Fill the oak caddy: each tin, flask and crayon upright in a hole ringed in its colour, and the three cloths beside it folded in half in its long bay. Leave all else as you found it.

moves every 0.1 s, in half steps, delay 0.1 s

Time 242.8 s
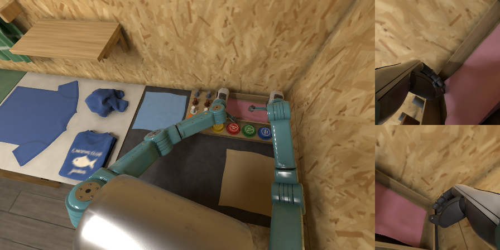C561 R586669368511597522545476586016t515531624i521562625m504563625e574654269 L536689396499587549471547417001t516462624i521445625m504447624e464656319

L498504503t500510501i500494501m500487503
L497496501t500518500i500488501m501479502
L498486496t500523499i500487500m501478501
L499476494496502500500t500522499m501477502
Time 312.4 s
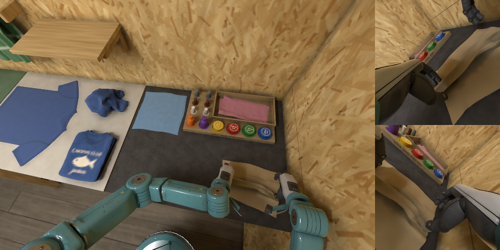C561 R580682280503600504529495596048t515516624i521578625m504579625e559659189 L530689290502600507464507407043t515483625i521423626m504426625e450661275

L497498489
L497500489
L497500489
L499498487
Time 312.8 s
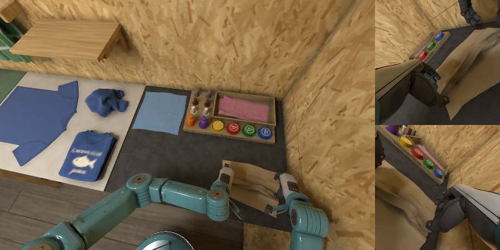C561 R580682280503600504529495596048t515516624i521578625m504579625e559659189 L530689288502600507464507407048t515485625i521421625m504422626e450662275

L499498487
L499498487
L499498487
L497498489
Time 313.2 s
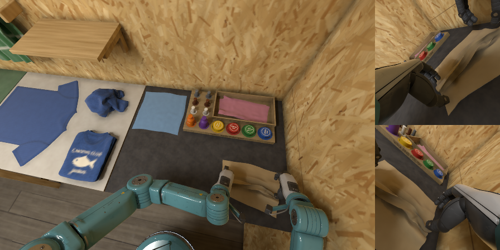C561 R580682280503600504529495596048t515516624i521578625m504579625e559659189 L530688285502600507464507407048t515485625i521421625m504422626e451662274

L500498493
L502492497
L502484501
R501500503 L501478506497500501500
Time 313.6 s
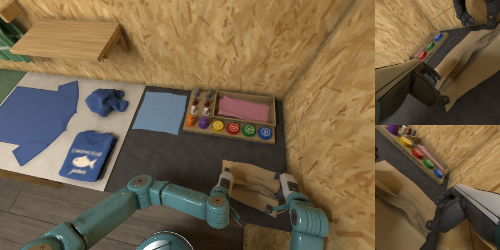C561 R580682280503600504529495596048t515516624i521578625m504579625e559659189 L530687284502600507464507407048t515485625i521421625m504422626e452662274

R500500504 L504470509
R501500506 L506470513
R501500506 L507476516499500502500
L505484518
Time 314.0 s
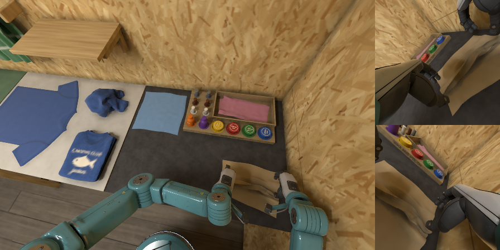C561 R580682281503600504529495596048t515516624i521578625m504579625e559659189 L530682286502600506464506407048t515485625i521421625m504422626e453660275

R501502503 L506492520
R502502504 L508500524
R502502504 L511502528
R502502504 L510502532
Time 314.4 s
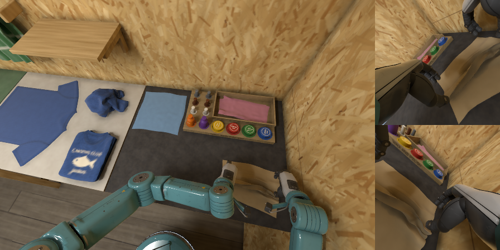C561 R580682282503600504529495596048t515516624i521578625m504579625e559659190 L532680291501600505464505407048t515485625i521421625m504422626e454657276

R501502503 L511504535
R501502503 L508506529
hold
hold
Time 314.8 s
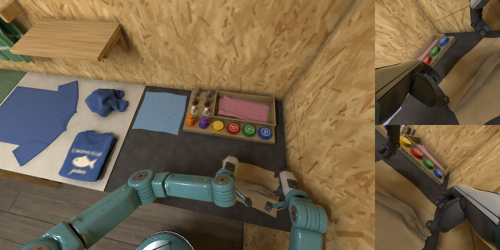C561 R580682283503600504529495596048t515516624i521578625m504579625e559658191 L534681297501600505464505407048t515485625i521421625m504422626e454655277

hold
L500500500
R501502503t500503500i500497500m500497500 L502502501500498500500t500497500i500503500m500503500
R501508513t500504500i500498500m500498500 L502510508498496499500t500495500i500502500m500501500
R504514524497498501500t500510499i500494499m500497499 L504518517497494501500t500490498i500505499m500503499
